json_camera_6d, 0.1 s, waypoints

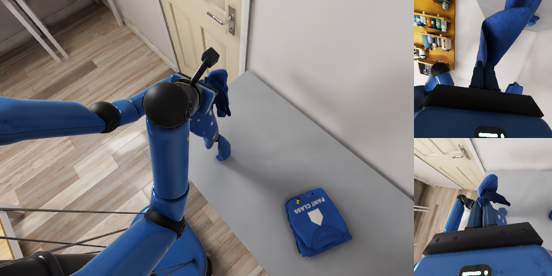R -8 -126 584, 25 -33 91, 89 45 -8, 8. L -11 -30 853, 48 83 -29, 88 -47 13, 7. Base. Camera 985, -9 -43 -90
{"right": {"position": [-0.008, -0.126, 0.584], "rotation": [0.385, -0.830, -0.404, 0.888, 0.452, -0.083], "gripper": 0.008}, "left": {"position": [-0.011, -0.030, 0.853], "rotation": [0.029, 0.320, 0.947, 0.875, -0.465, 0.131], "gripper": 0.007}, "base": [0.000, 0.000, 0.000]}

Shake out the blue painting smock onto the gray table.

{"right": {"position": [0.023, -0.091, 0.578], "rotation": [0.609, -0.697, -0.378, 0.766, 0.641, 0.053], "gripper": 0.005}, "left": {"position": [-0.008, -0.054, 0.822], "rotation": [-0.023, 0.083, 0.996, 0.790, -0.609, 0.069], "gripper": 0.006}, "base": [0.000, 0.000, 0.000]}
